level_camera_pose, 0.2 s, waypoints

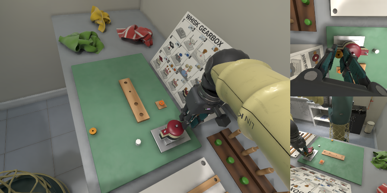R 200 424 232, 0 100 0, -99 1 -15, 20. Base. Camera 1361, 10 80 60, 99 -12 0
R550606308500600500401501485020 B500500500

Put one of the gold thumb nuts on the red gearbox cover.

R550606308501600500401501485027
